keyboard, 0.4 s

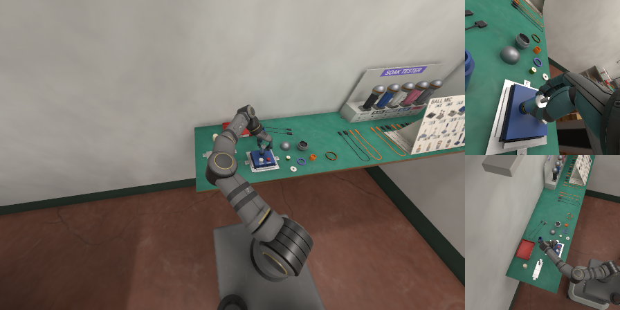R 162 600 538, 0 100 0, 93 0 -36, 21, tips 12 20 104, 20 54 105, 5 54 105. Base. Camera 1469, 0 78 63, 100 0 0

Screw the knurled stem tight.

> d1 q19 z5 thumb 0 -9 1 index 1 6 1 middle 0 7 1
